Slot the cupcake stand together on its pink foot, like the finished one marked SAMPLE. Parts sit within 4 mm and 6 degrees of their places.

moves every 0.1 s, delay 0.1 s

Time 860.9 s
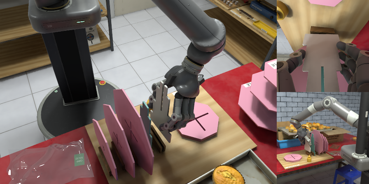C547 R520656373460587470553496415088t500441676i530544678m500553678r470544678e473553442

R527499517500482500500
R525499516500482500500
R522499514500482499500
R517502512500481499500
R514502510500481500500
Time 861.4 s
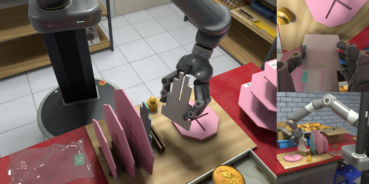C547 R533655380470586460576496435088t500441676i530544678m500553678r470544678e475549448

R513501509500482500500
R512502509500482500500
R512502508500482500500
R512502508501482499500
R512502508501482499500
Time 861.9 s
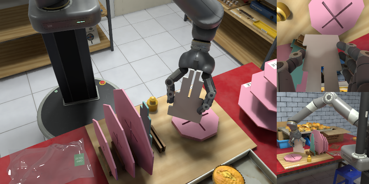C547 R542657386487586451595496469088t500441676i530544678m500553678r470544678e473544450

R511501508500482500500
R511502508500482500500
R512502508500481499500e491495494
R512502507500481499500
R510503506500482500500
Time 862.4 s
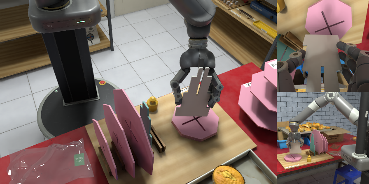C547 R550658391506587450600496505088t500441676i530544678m500553678r470544678e469541449

R509506506500482500500
R507508505501483500500
R503510503501485500500
R500510501500488499500
R500507501500492499500
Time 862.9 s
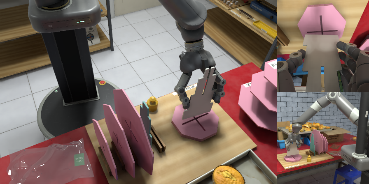C547 R554662393521587455593496537088t500441676i530544678m500553678r470544678e465540446

R500503500500496500500
hold
hold
hold
R499501499
